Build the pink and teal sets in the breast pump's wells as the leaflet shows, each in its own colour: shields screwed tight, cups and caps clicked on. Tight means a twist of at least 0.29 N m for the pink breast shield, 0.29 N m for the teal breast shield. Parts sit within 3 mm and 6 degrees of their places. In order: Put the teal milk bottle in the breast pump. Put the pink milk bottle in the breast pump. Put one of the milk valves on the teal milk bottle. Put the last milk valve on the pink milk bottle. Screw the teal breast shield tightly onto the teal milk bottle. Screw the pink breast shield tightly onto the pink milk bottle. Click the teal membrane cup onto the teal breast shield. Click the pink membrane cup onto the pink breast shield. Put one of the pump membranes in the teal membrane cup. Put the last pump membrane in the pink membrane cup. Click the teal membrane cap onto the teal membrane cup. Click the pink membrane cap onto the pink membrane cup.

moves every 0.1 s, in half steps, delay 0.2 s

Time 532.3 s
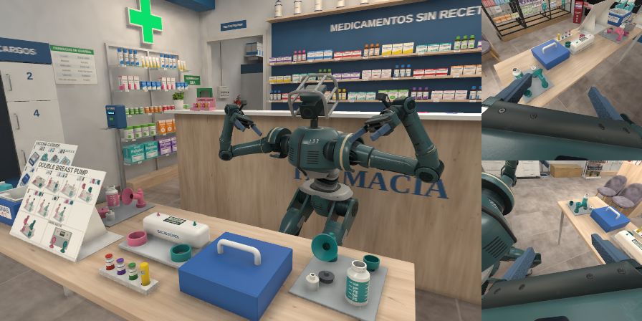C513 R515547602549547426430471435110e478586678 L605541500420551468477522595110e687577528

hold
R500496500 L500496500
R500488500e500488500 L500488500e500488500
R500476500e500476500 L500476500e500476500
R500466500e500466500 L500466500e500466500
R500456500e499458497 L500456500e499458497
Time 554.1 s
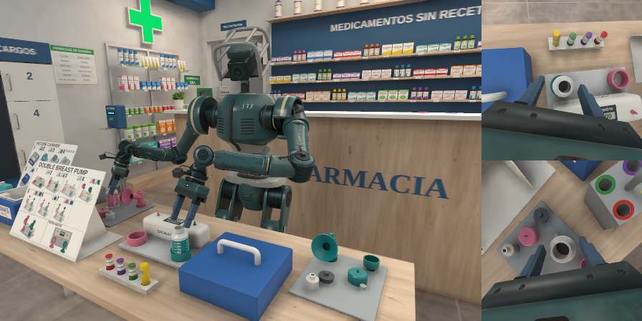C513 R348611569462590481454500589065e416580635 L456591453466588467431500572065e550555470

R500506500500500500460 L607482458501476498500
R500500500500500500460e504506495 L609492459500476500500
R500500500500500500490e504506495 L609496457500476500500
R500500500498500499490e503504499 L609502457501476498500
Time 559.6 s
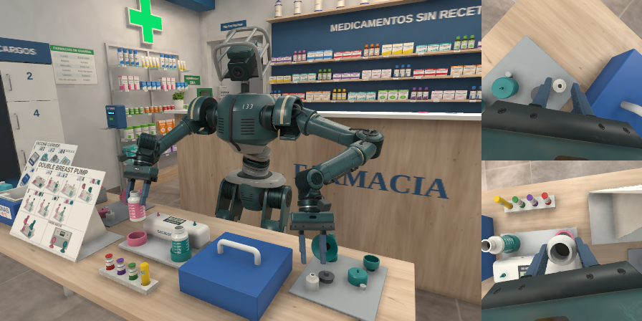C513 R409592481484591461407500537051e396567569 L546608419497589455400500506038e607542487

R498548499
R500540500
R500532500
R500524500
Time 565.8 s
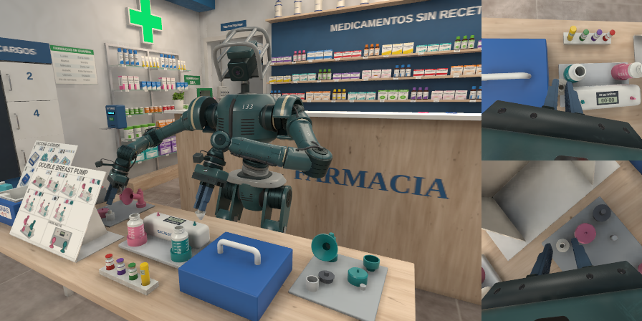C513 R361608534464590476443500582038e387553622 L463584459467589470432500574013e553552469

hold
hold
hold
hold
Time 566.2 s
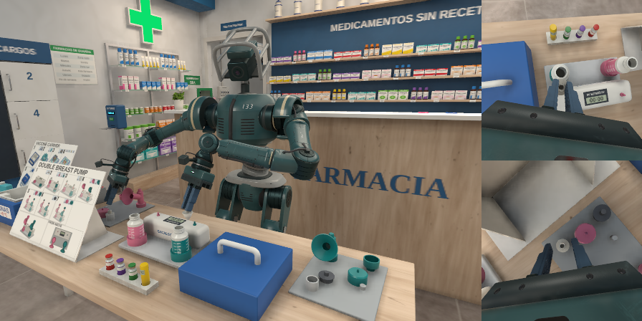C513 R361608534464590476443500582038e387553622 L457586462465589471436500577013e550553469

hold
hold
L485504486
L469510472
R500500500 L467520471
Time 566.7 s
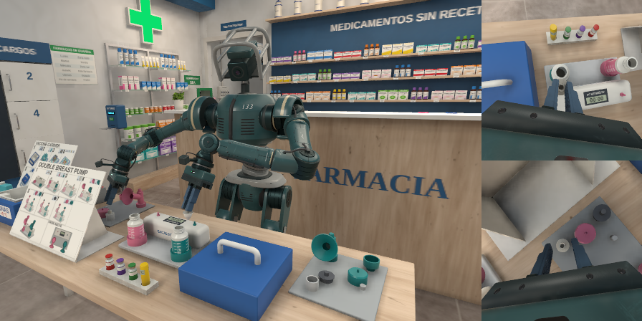C513 R361608534464590476443500582038e387553622 L457586462465589471436500577013e550553469

L477524478
L490524489
L497520496500500500500
L500520500
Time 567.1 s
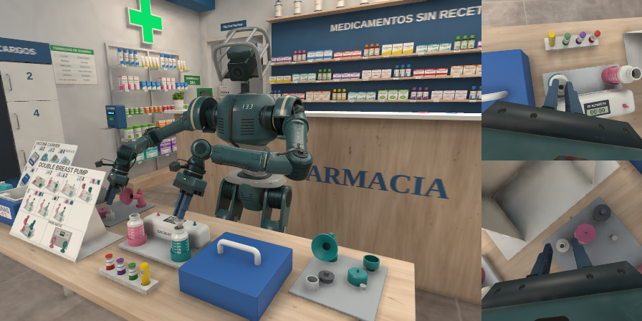C513 R361608534464590476443500582038e387553622 L451591456465589471436500577013e545554470

L500520500
L500520500
L500518500
L500512500
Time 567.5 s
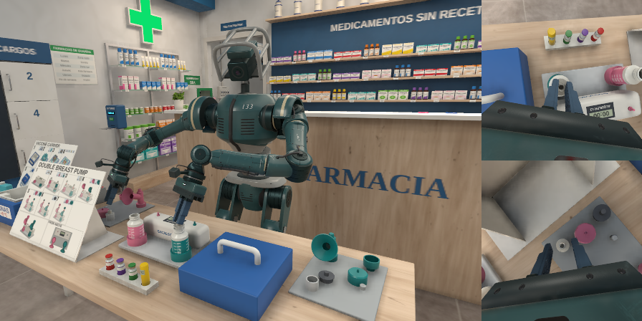C513 R361608534464590476443500582038e387553622 L451595456465589471436500577013e545556471

hold
hold
L500508500501500498514
hold
L500506500
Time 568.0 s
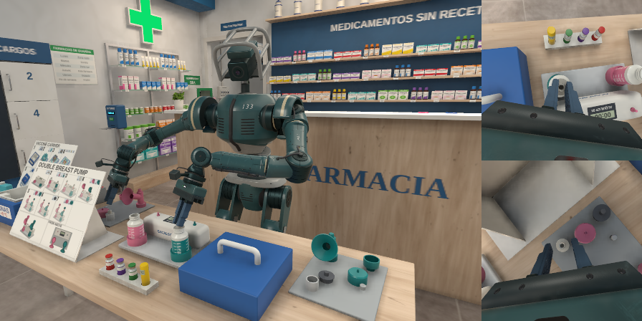C513 R361608534464590475443500582038e387553622 L451596456465589471436500577013e545556471

hold
R500504500500500500490 L502494501500502500500
R502522496 L504472502500510500500
R503542495 L513448502503520499500
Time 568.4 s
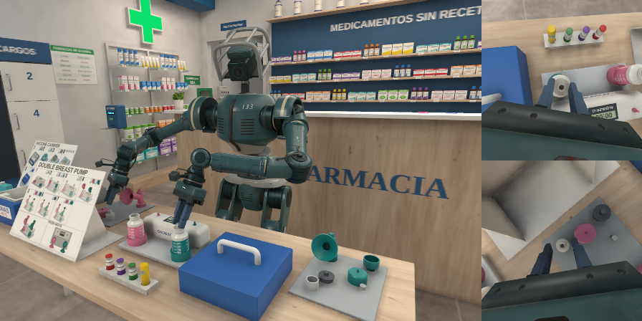C513 R361608534464590476443500582038e387553622 L451597456466589471436500577027e545556471

R502546496 L547444500505542494500
R501540498500500500472 L580454501505562489518
R500524500 L604470501503574488500
R500508500 L613482501503578488500
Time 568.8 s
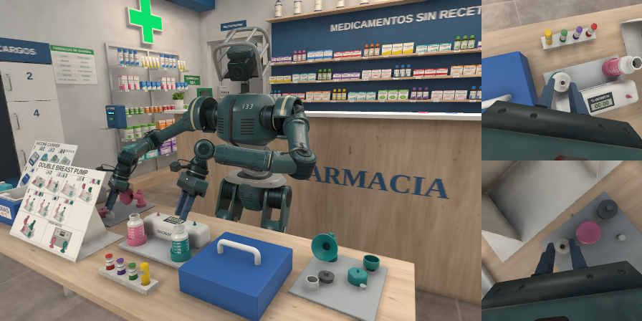C513 R361615534464590476443500582028e388557621 L455589456463590478450500586027e550552469

L617494501502580487500
L617498501500580487500
L620504500498580486500
L621506498496578485500
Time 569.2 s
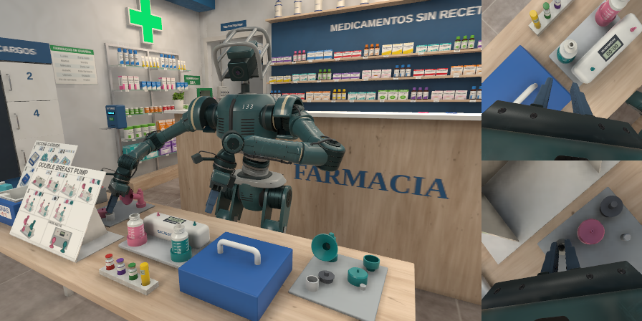C513 R362618533464590475443500582013e388558621 L478584457465594500503501600040e571546469

L622510497495578487500
L622512497493580488500
L621514494492580489500
L621516494492578489500
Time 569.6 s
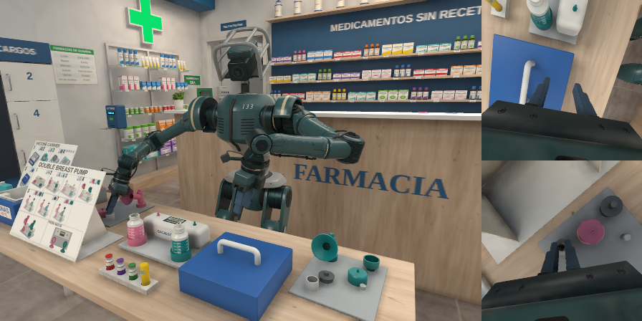C513 R362618533464590475443500582013e388558621 L504585456479597514557501582045e586541473

L619518493489578490500
L617520492487578494500
L615524491487578496500
L616528489486580498500
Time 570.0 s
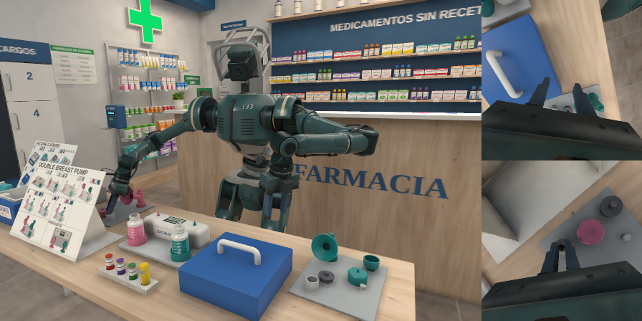C513 R361618533464590475443500582013e388558621 L532589455495599514595501531045e604536483

L612532489487580498500
L605538489488576501500
L584544492490568502500
L558544495490554502500
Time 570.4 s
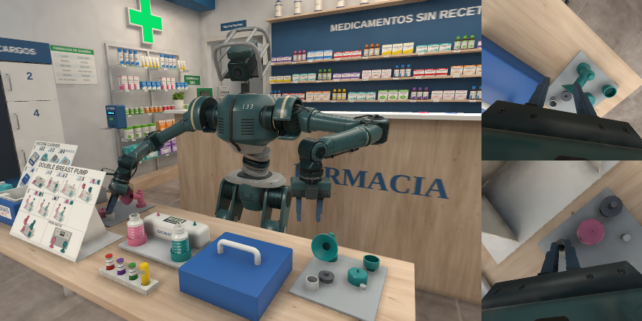C513 R361618534464590475443500582013e388558621 L553594453501600506598501482045e614530493

L530528497495532502500
hold
hold
hold
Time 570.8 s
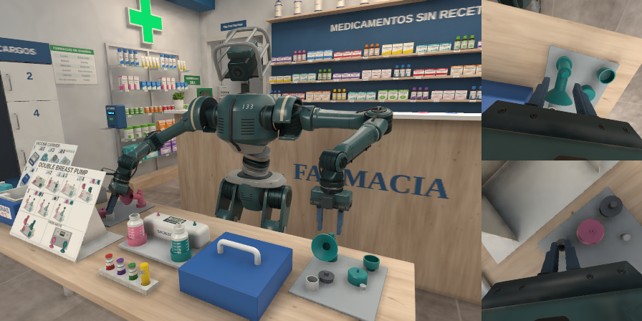C513 R361618534464590476443500582013e388558621 L566602452500600500584501446045e620525500

R500472500
R504442497500498500500
R518424482500490500500
R536428466500482500500
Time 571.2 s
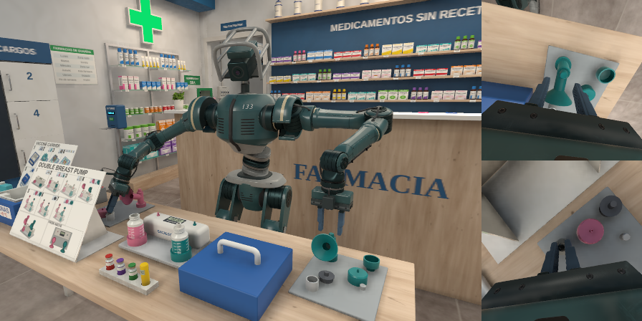C513 R361614534464590475443500582013e387556621 L566602452500600500584500445045e620525500

R553436450500478500500
R567448439500476500500
R573456431500474500500
R576460430500474500500
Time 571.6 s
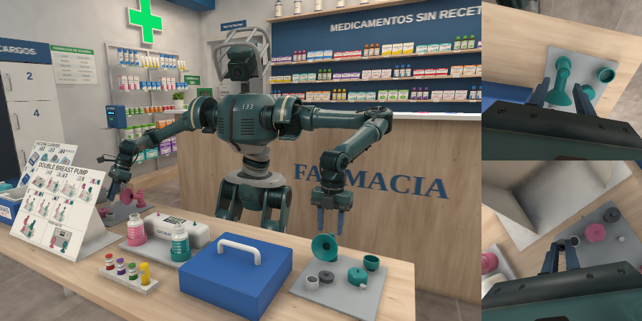C513 R368601527467590472435500576013e386556618 L566602452500600500584500445045e620525500

R579464429500476500500
R579468429500476500500
R579474429500474500500
R578476426500474500500
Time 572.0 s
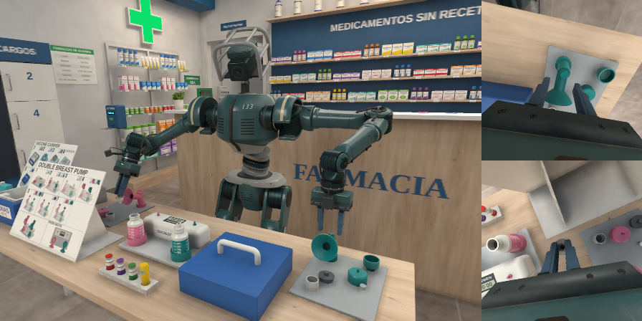C513 R387591511474590466420500561013e387563598 L566602452500600500584500445045e620525500

R579480427498474499500
R579486429498476499500
R564498442500480500500
R548506456500484500500
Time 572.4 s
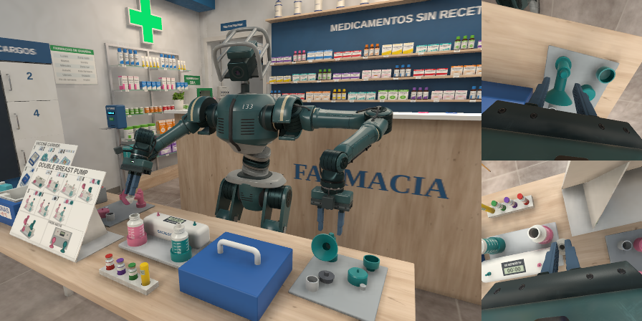C513 R401587497480590462411500546013e390565584 L566602452500600500584500445045e620525500

R525508476
R508504493
hold
hold
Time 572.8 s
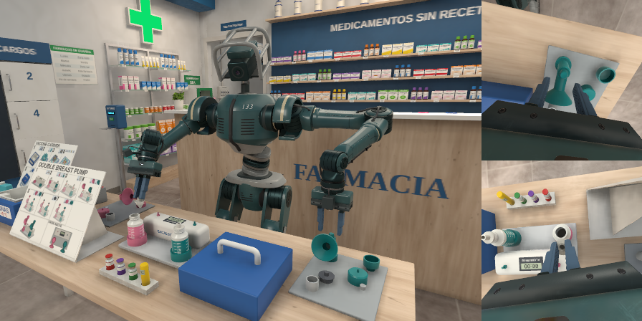C513 R412588488484590460407500536013e394566574 L566602452500600500584500445045e620525500

hold
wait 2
R493506481
R486512464
R485518462
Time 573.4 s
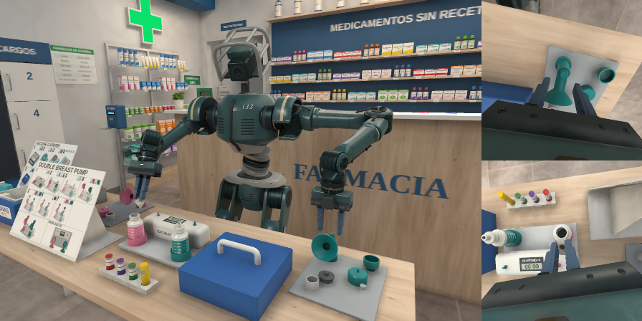C513 R412588487484590459407500536013e394566574 L566602452500600500584500445045e620525500

R489522472
R494524486
R498522495
R500520500
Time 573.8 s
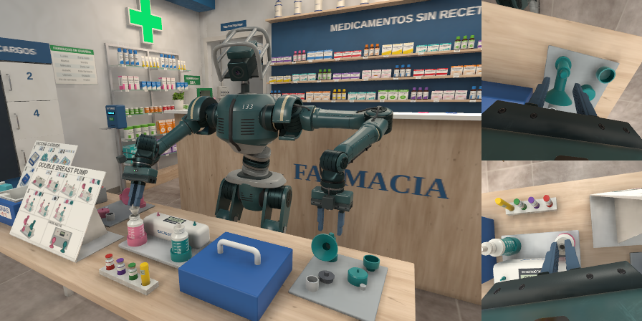C513 R409592480485590460407500536013e396566570 L567602452500600500584500445045e620525500

R500518500
R500518500
R500518500
R500512500
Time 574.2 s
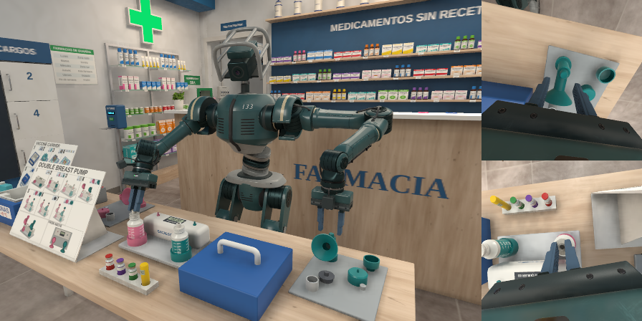C513 R409596480484590459407500536013e396568571 L567602452500600500584500445045e620525500

hold
hold
R499508502503500499514
hold
R500504500500500500500
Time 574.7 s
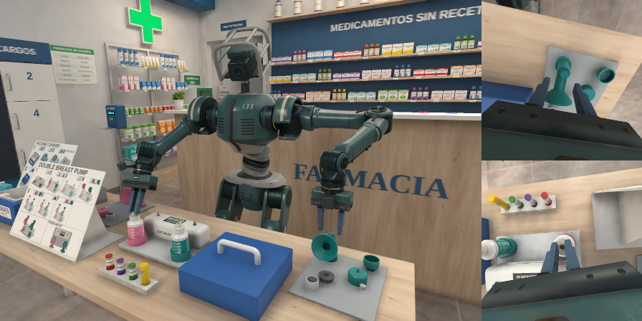C513 R409597480484590459407500536013e396568571 L567602452500600500584500445045e620524500

L500500500
R500496500 L501502503498500499496
R497476501 L508514511
R494452508500504500500 L515528520
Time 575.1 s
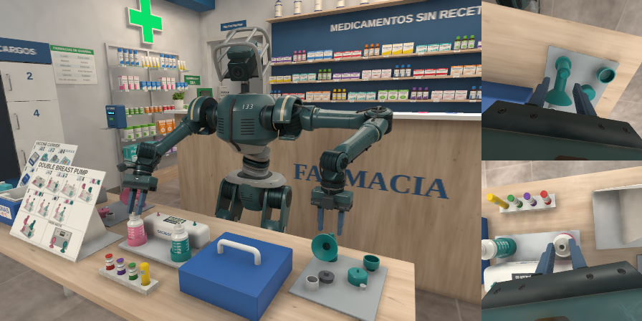C513 R409598480484590459407500536027e397569571 L566602452500600500584500445045e620525500

R480440528500510500500 L512546517
R465444550501514498500 L505556507
R453460566501516498500 L502556501
R448476570503516499500 L500548500
